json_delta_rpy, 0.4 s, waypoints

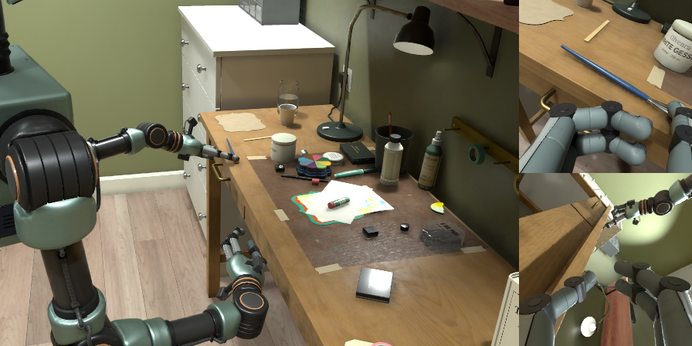R 522 -14 3, 49 87 8, -70 34 64, 19, tips 0 -19 146, 12 17 146, -12 18 147. L 709 439 -3, 90 -1 -43, 11 -97 23, 39, tips 0 77 144, 12 21 97, -12 21 97. Camera -107 -1015 741, 50 75 -43, 84 -54 4

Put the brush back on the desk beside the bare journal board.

{"right": {"position": {"x": 0.4, "y": 0.1, "z": -0.4}, "thumb": {"thumb_x": 0.0, "thumb_y": -0.5, "thumb_z": 0.0}, "index": {"index_x": 0.0, "index_y": 0.1, "index_z": 0.0}, "middle": {"middle_x": 0.0, "middle_y": 0.2, "middle_z": 0.1}}, "left": {"position": {"x": 12.0, "y": 42.3, "z": -2.6}, "rotation": {"roll": 0.7, "pitch": 0.4, "yaw": 0.1}, "grip": 0.28, "thumb": {"thumb_x": 0.0, "thumb_y": -3.5, "thumb_z": 1.5}, "index": {"index_x": 0.0, "index_y": 0.2, "index_z": -0.5}, "middle": {"middle_x": 0.0, "middle_y": 0.0, "middle_z": -0.4}}}
